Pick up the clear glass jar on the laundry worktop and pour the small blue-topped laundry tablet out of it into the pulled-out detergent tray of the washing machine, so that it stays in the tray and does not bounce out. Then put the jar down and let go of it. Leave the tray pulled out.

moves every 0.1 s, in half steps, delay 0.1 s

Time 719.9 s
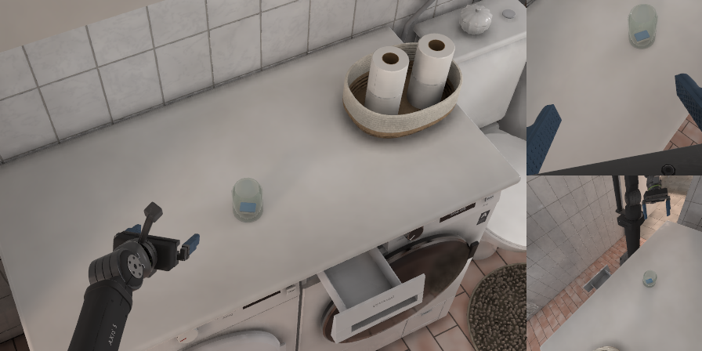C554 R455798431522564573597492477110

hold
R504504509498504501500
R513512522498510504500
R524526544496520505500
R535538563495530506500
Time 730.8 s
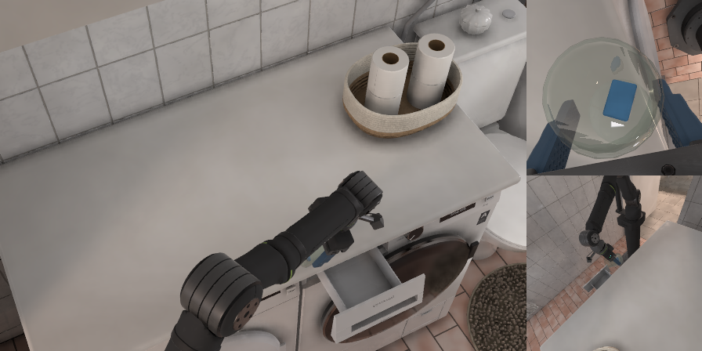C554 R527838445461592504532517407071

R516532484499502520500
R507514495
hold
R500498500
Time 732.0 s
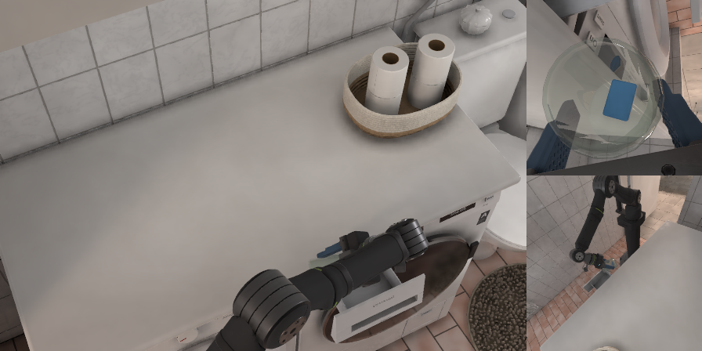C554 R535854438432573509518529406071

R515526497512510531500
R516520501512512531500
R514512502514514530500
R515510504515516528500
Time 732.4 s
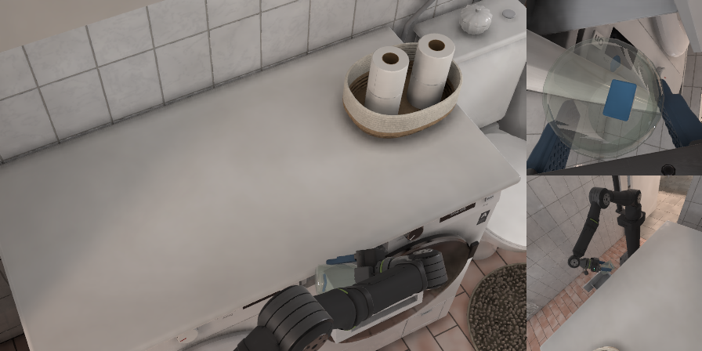C554 R539859438418554521502539408071

R516504508517518527500
R515500511517518527500
R515496514517518524500
R516496516519520523500
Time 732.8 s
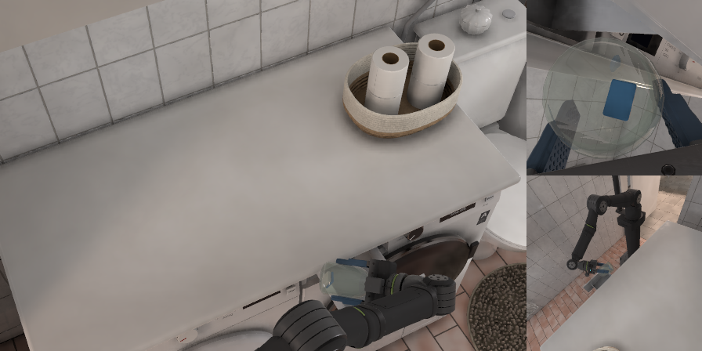C554 R542859439413533537482548414071

R519494516519522523500
R520494515519522521500
R520494515518522519500
R520496515516520516500
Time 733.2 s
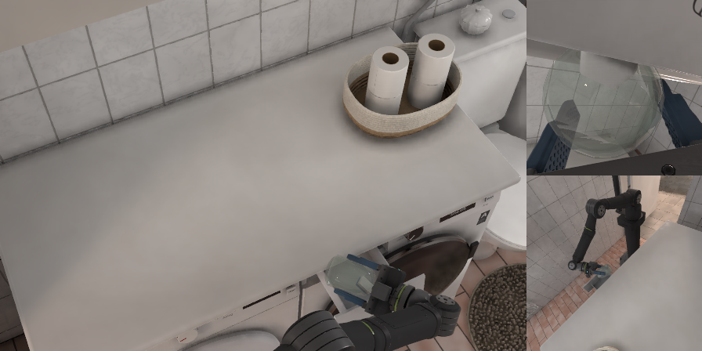C554 R546858443417513554461555426071

R515498511511514512500
R510500507507510507500
hold
R503500500501502502500
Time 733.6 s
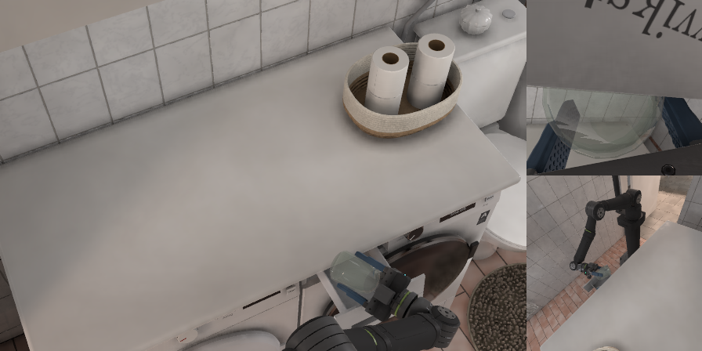C554 R549858445422502562450557435071

hold
hold
R495500496498496497500
R490500493493490493500
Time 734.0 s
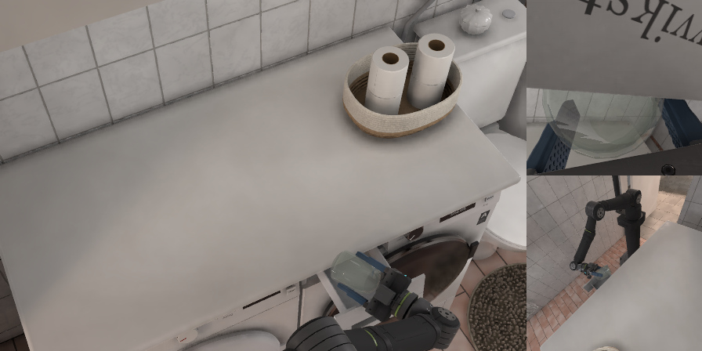C554 R549858445422502562450557435071

R482500488486484488500
R478502483483478483500
R477504482481476479500
R477506482479476478500
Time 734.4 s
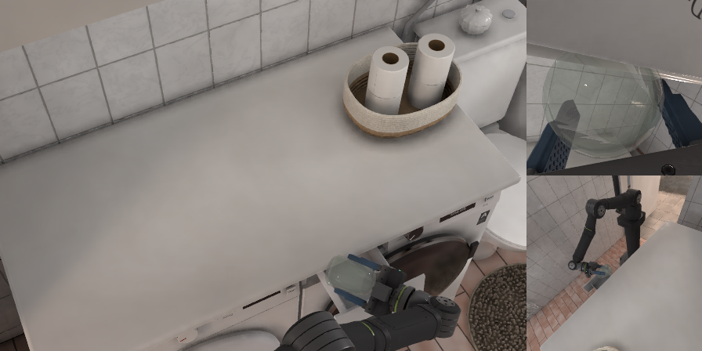C554 R544859442415520548468553422071

R480504485481478477500
R482502486481480474500
R484500487480480472500
R485496489482482471500
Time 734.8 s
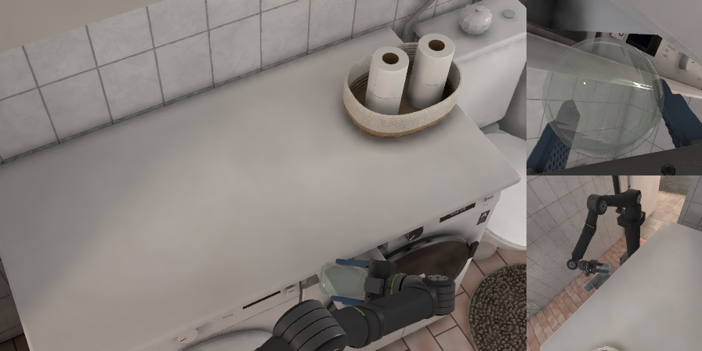C554 R541860439414539533488546412071

R485492493485484472500
R484486494485484469500
R484480499484484467500
R484472502487486468500
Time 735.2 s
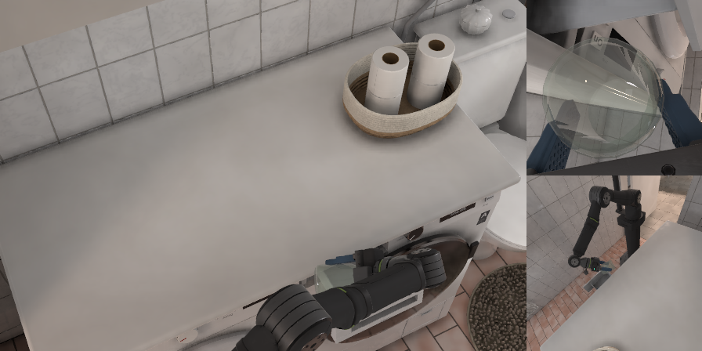C554 R537858437422560517508536407071

R481464508490490465500
R479456512492492464500
R477448516493492463500
R473444521496494463500
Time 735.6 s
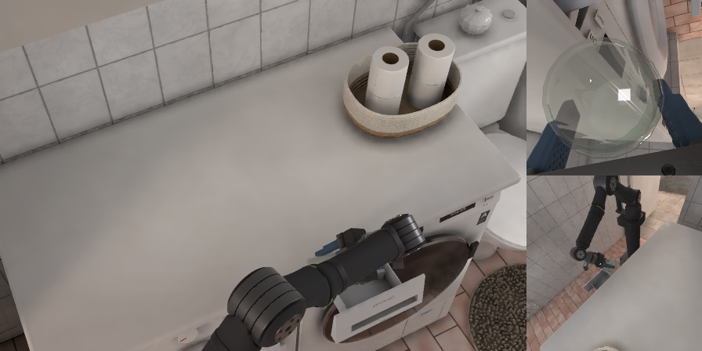C554 R533850439440580506523524406071

R468438528501494463500
R467436533502496464500
R463432538503498463500
R461436542505498462500
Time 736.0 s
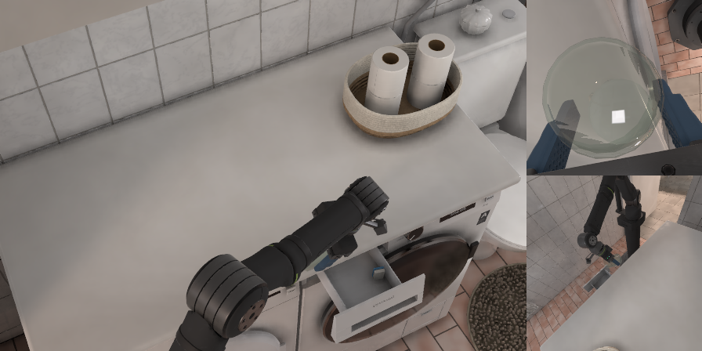C554 R526837445463593504532517407071

R455438547508498463500
R455448551511498463500
R455458554512500465500
R452466556513500464500
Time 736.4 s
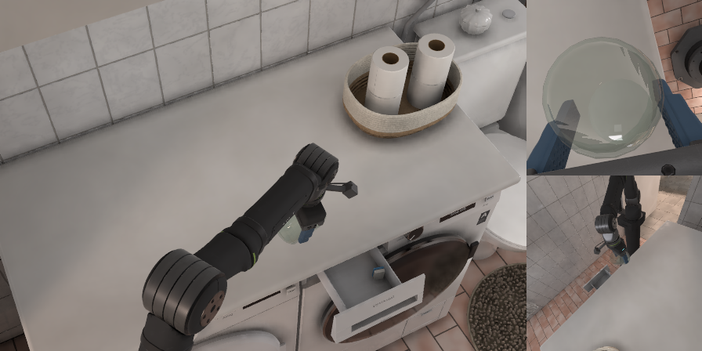C554 R517825456491599510537513408071

R453482558513498464500
R453494558515498465500
R456514558513498466500
R456526558513496464500
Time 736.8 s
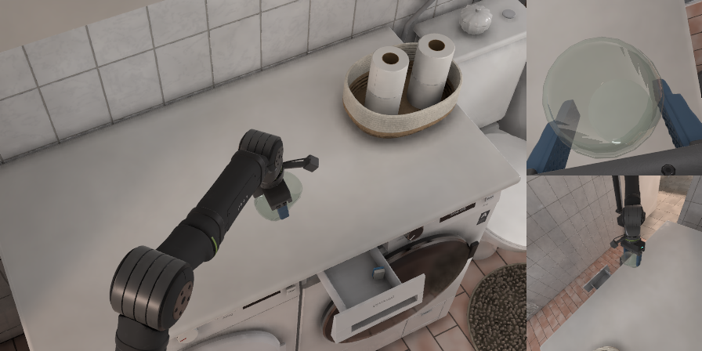C554 R507822468516597520541512410071

R457548560513494464500
R461560555512494465500
R465578552510494466500
R469584546510494466500
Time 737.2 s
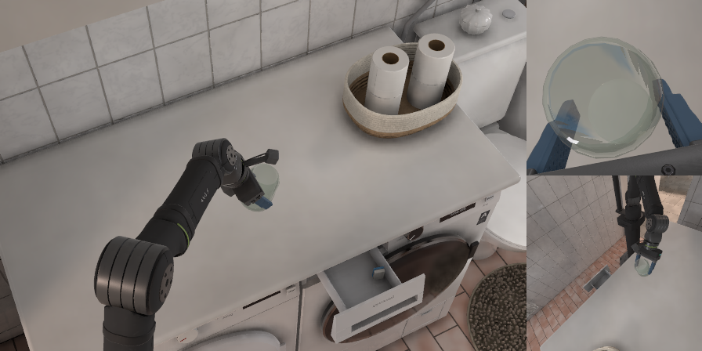C554 R497835482543585530548507413071

R478582535506494471500
R483576524504496475500
R493558515503498483500
R496544508502498489500
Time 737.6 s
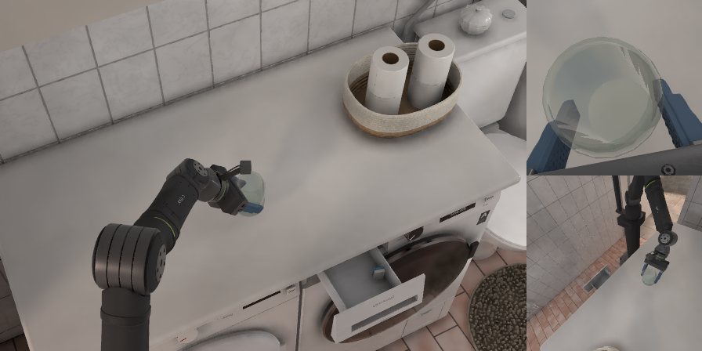C554 R493849488556576535551502414071

R500528503
R500518500
R502506499
R500502500499500498500
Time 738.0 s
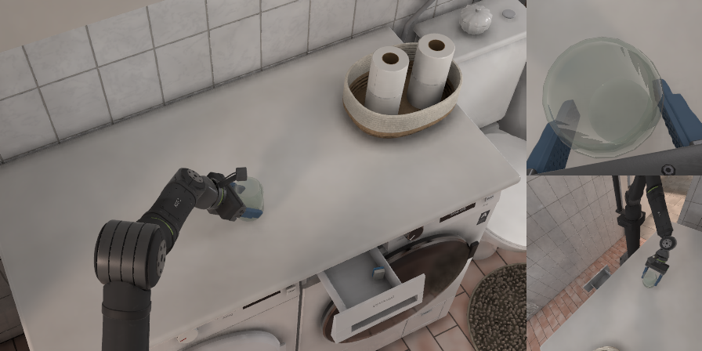C554 R493855488558573536552500415071

hold
hold
R500502500500500500539
hold
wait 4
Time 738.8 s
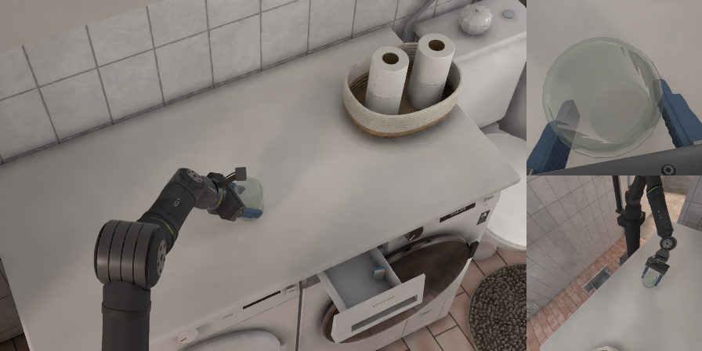C554 R493855488558573535552500415071

hold
hold
hold
hold
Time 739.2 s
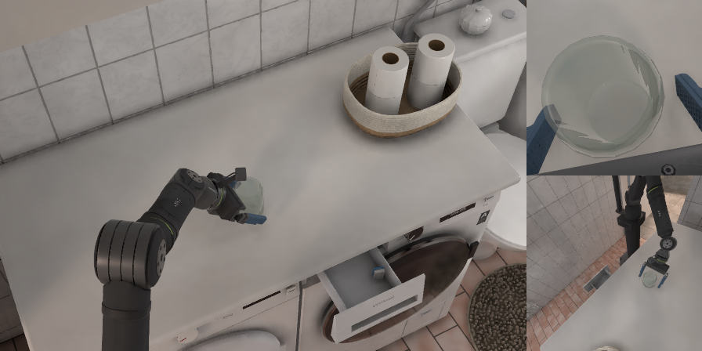C554 R493855488558573535552500415110

R499498498
R494488495
R483476490
R467456482500500503500
R457440474497500507500
